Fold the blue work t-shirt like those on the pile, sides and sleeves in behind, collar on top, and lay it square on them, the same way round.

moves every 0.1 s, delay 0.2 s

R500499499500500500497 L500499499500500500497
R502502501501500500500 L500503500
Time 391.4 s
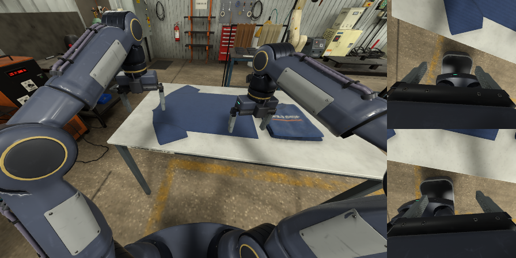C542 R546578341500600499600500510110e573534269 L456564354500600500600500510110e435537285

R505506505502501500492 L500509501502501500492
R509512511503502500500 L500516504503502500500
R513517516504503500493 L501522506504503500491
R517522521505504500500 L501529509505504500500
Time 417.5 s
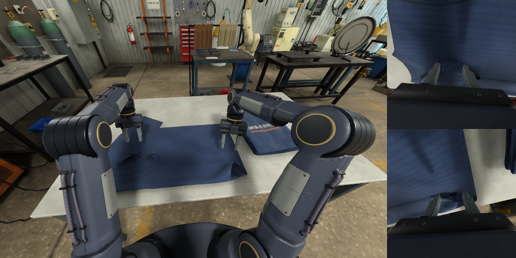C542 R539616349491593464596499474047e564539297 L426615359503595468600500510048e437547302

R489498486502517500500 L502498484
R489499486502517500497 L502499483498500500497e503494490
R488500486501516500500 L501500483
R488501485500517500497 L502501483499500500497
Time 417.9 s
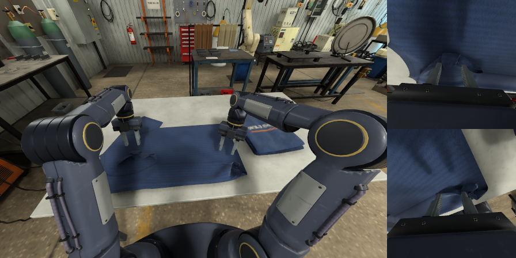C542 R535615344484594469588500453041e566537291 L427614354503594467599500510042e437544298

R487502484500517500500 L502501483499500500500
R487503483500517500500 L502503483499500500497
R487504484500517500500 L501504484499500500500
R487505486500517500495 L502504484499500500497
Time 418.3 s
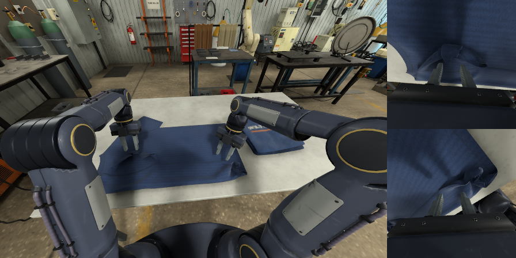C542 R530616338477594474574500433038e568535284 L428615347503594465600500510036e437541293

R489505488501517500500 L502504487499500500500
R490505490501517501500 L501506488499500500500
R491508491500516501500 L501509488498500500500
R491511492499514502500 L501512489
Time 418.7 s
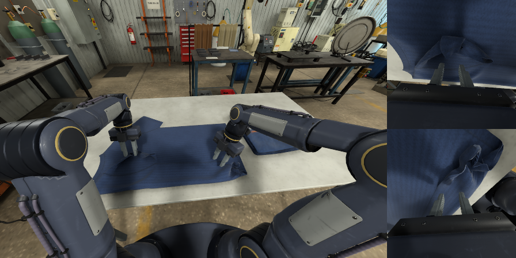C542 R524619332471594483552500414033e570534276 L428618340503593463600500510033e436538288

R491514493499512502500 L501516490498500499500
R493514495499512502500 L501518492498500499500
R502511498499510503500 L500514502498500500500
R513507501499507503500 L499507512498500500500
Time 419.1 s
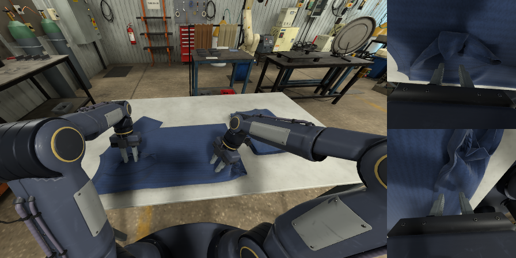C542 R520625329466593487534500406033e571534274 L429625336504592460600500510033e436538289

R519503503500504503500 L498503518
R521500503500502502500 L498501519
R523499503500500501497 L498500518501500500497
R523500504500500500500 L498500517501500500509
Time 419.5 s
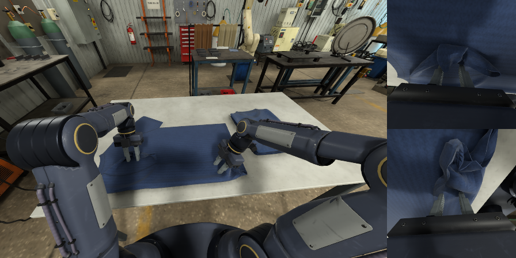C542 R526627330461592489527500404033e572534273 L428627342504591458599500510033e437541294

R522500504 L497499517501500500500
R522500504 L497499517502500500500
R522499504 L497500516
R522499504 L497500516
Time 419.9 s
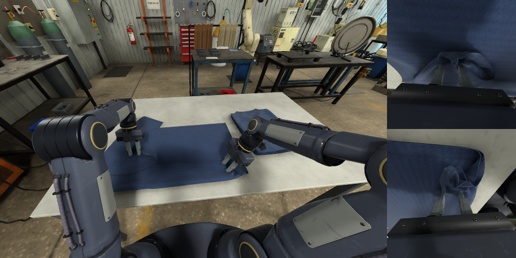C542 R537627332461591489527500404030e573534272 L427627351504592460600500510032e437546302

R523500504 L498500516502500500500
R523500504 L498499516
R522500504 L497499515502500501500
R522499504 L497500515502500501500
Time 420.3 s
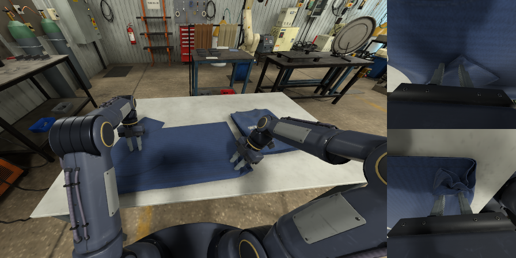C542 R545627334461591489527500404030e573534272 L426627357504592461599500510032e437549305

R522499504 L497500515502500500500
R522499504 L497499516502500500500
R521500505500499499500 L497499518503500500500
R519498506501497497500 L497498519505500500500
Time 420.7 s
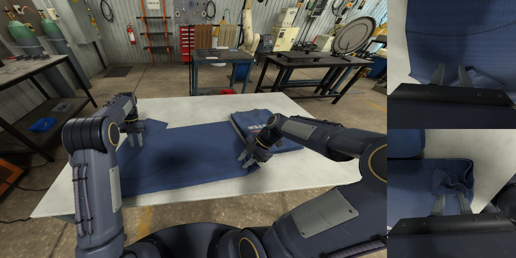C542 R555627336461591489527500404030e573535274 L425627364504593464600500510032e437553310

R515492508502495494500 L497493519507500501500
R510486509503493492500 L498488517508500501500
R506483508503493492500 L499486513508500501500
R503485506502494494500 L499487509506500501500
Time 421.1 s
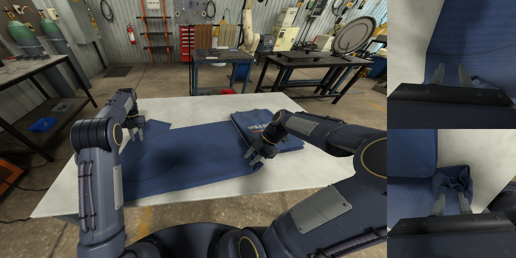C542 R562625340467594489532500405030e573535276 L424625372503596471600500510032e437557313

R501488505502496495500 L499489505504500500500
R500491504501497497500 L499492503503500500500
hold
hold
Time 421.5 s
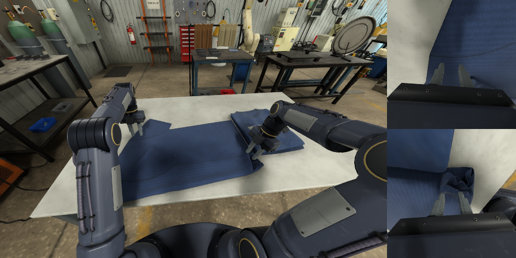C542 R564619343476596490540500408030e573535275 L423620376502598479599500510032e437556312

hold
R500499499
L501499498500500500503
L504498496
L509497493501500500506
L515496489502499500500e510486487
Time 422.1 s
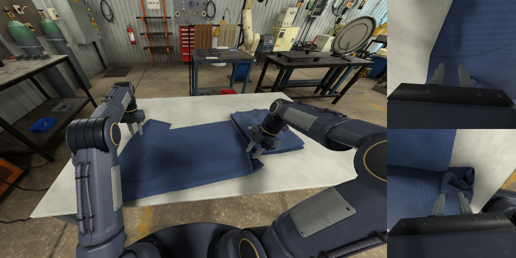C542 R564618343476596489540500408030e573535275 L423619376502598479599500510032e437555312

L520495485503498500505
L524494482503498501500
L527494480503498501506
L529495479504498500500
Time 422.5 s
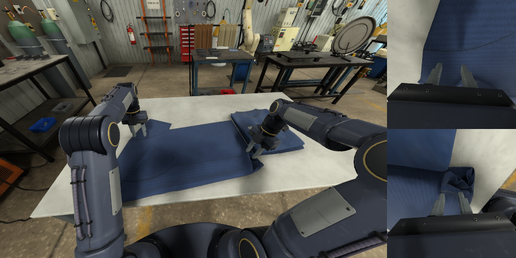C542 R564618343476596489540500408030e573535275 L429618372502598482599500511043e440550306

L530496478504497500506
L530496477504497500500
L529497478503498500505
L529498478503498500500
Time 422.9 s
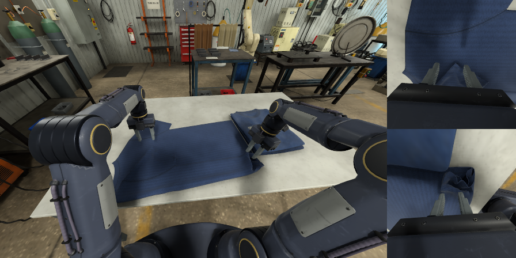C542 R564618343476596489540500408030e573535275 L443616363502599488599500515055e444539292

L529499478503498500504
L529500477503498500500
L528500477502499501503
L528501477502499501500
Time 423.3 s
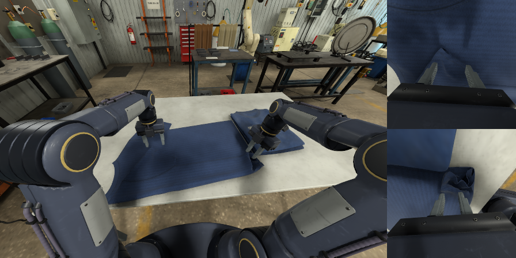C542 R564618343476596489540500408030e573535276 L456616353502600493598500518064e445535282

L528503478502499500503
L528504477
L528505477501499500504
L528506477
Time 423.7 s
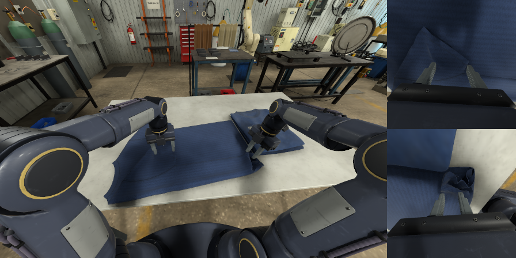C542 R564618343476596489540500408030e573535276 L467617345501600496598500520070e446533276

L527507478502499500505
L527509477502499500500
L526511478502499500500
L520516483e512500495
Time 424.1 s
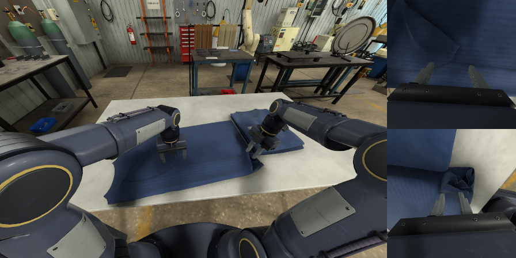C542 R564618343476596489540500408030e573535276 L480620335500600498598500521079e448531270

L514519488501500500500
L507517493
L502513496
L500507498
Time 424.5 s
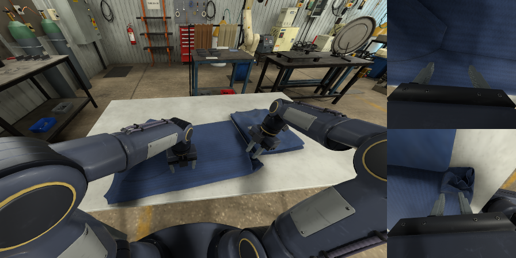C542 R563618343476596489540500408030e573535276 L488627328500600500598500522079e453531269

hold
hold
L497501499
L494501499
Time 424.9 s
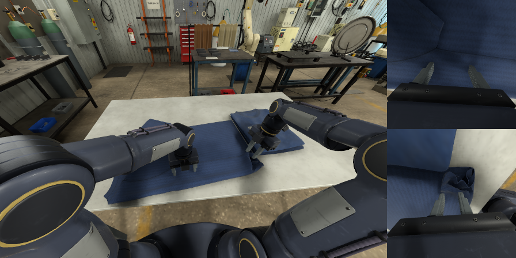C542 R563618343476596489540500408030e573535276 L488630328500600500598500522079e454531270

L490501499
L487501500
L484501500
L483501500
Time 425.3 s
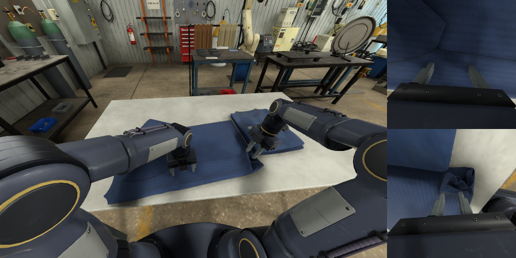C542 R563618343476596489540500408030e573535276 L486630328500600500598500522079e452531269

L482501500
L481501500
L481501500
L481501501
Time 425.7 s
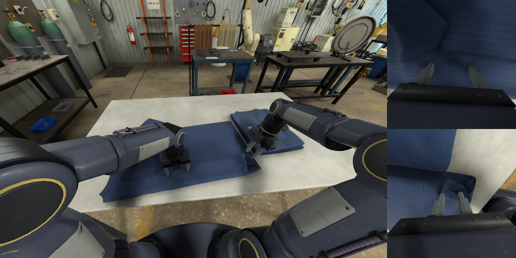C542 R563618343476596489540500408030e573535276 L480630328500600500598500522079e449531269

L482501501
L482501500
L483501499
L485501499
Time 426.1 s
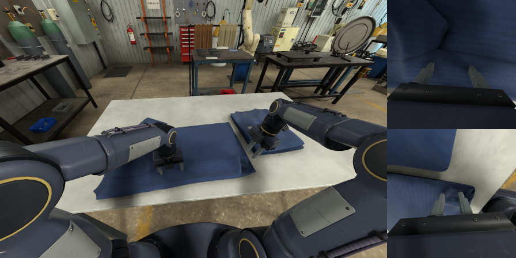C542 R563618343476596489540500408030e573535276 L472630329500600500598500522079e444531268

L488501500
L491501500
hold
L497501499
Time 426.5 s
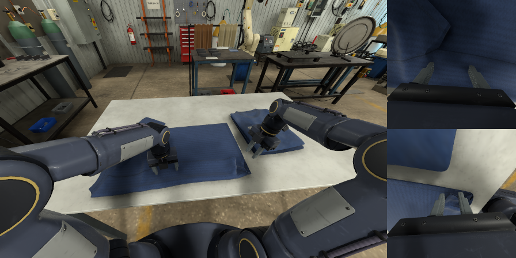C542 R563618343476596489540500408030e573535276 L468630329500600500598500522079e442531267

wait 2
R497499498
R494499497500501499500
R490498496501502499500
R487497495501502500500
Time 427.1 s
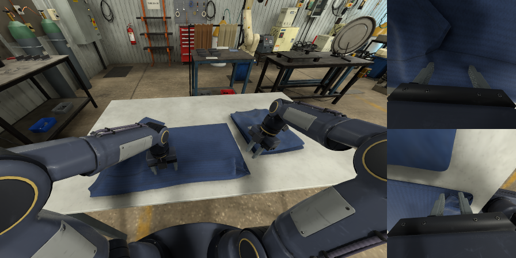C542 R563618343476596489540500408030e573535275 L467630329500600500598500522079e441531267

R484497494500502500500
R481498495500503500500
R480498494500503500500
R481498494500503500500
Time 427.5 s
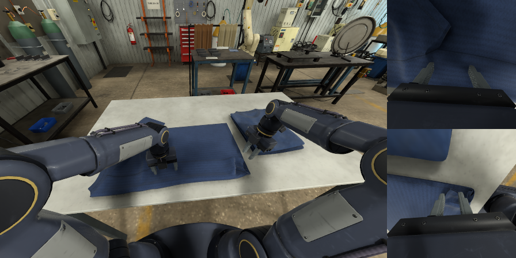C542 R558618341476597490538500407030e573534273 L467630330500600500598500522079e441531267

R482498494500503500500
R481498494500503501500
R481498494500503501500
R481499493500504500500 L498502499
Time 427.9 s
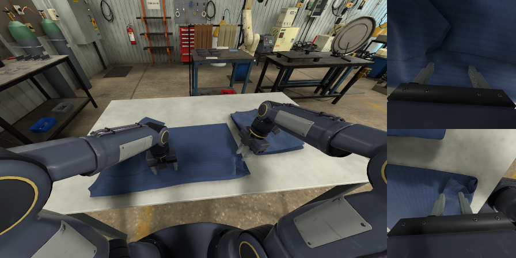C542 R550617339476597491533500406030e573534271 L467630330500600500598500522079e441531267

R481499494500504500500
R482500494500503500500
R481501494500503500500
R481501494
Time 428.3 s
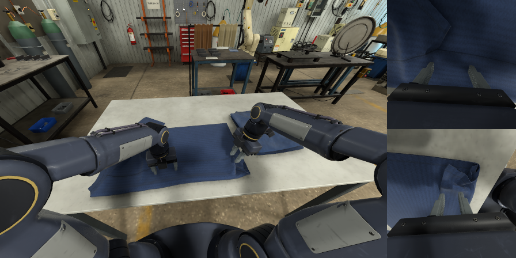C542 R542617337475597492528500404030e573534269 L467630330500600500598500522079e441531267

R482502494501502500500
R482504494501503500500
R482505494500503500500
R483506494500503500500
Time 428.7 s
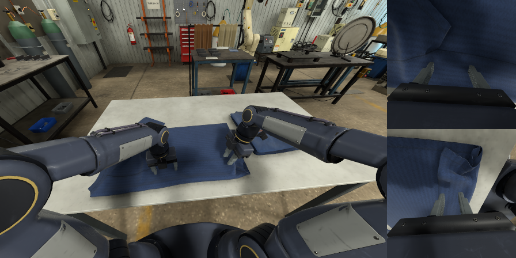C542 R534618335475597494524500403030e573534269 L467630330500600500598500522079e441531267

R484509494500503501500
R485511494500503501500
R488513496
R492514497
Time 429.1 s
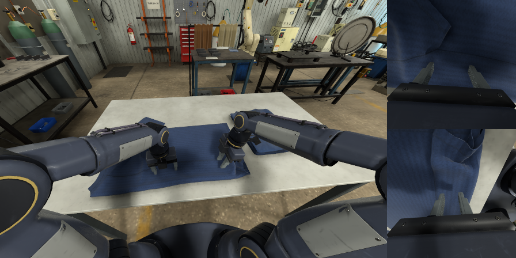C542 R527621333475597495520500402030e572534270 L467630330500600500598500522079e441531267

R500513498
R507510500
R514506501
R517502502500500500503
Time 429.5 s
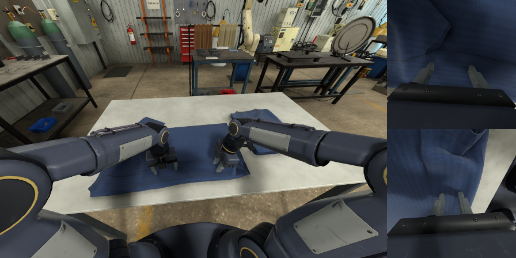C542 R524627332474597495519500402030e571534273 L467630330500600500598500522079e441531267

R519500502
R519499503
R518499503
R518499503
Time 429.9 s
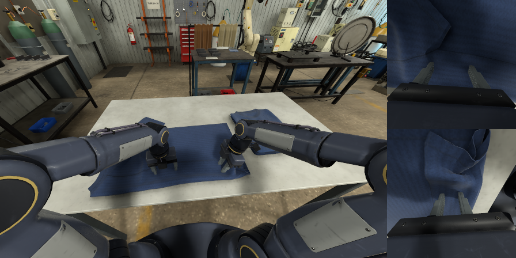C542 R532629333474596495518500402032e572534272 L467630330500600500598500522079e441531267

R519500503
R519500504500500499505
R518500504
R519500503500500499506
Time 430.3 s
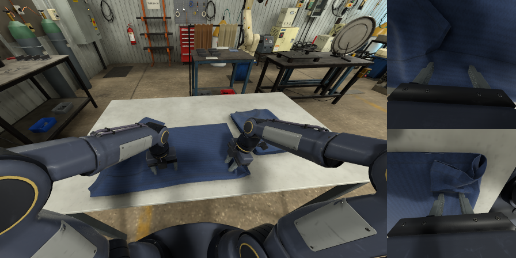C542 R540629334474596495519500402038e573534271 L467630330500600500598500522079e441531267

R519499503
R519499503500500500505
R518500504
R518500504500500500507
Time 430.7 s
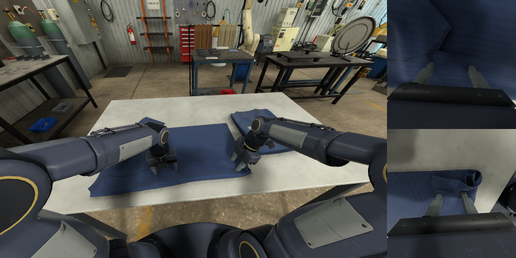C542 R548628336475597495519500402049e573534271 L467630330500600500598500522079e441531267

R518500504
R518499505501500499504
R516496507501500497500
R514494508501500495500
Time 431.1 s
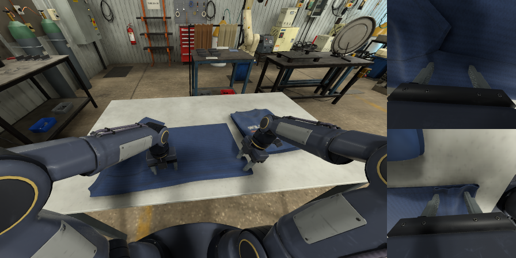C542 R555629338474596495518500402056e573534272 L467630330500600500598500522079e441531267

R509489508501500494500
R505485507501500494500
R502484506501500495500
R501485505501500496500
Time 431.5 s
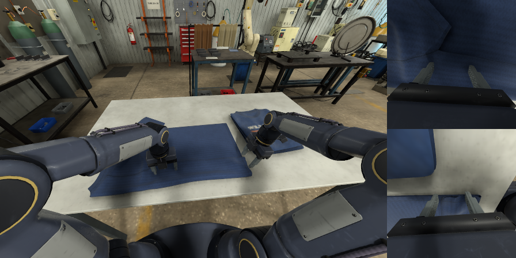C542 R561626341480598496518500402060e573534273 L467630330500600500598500522079e441531267

R500489503501500497500
R500492502
R499495501
R499498500
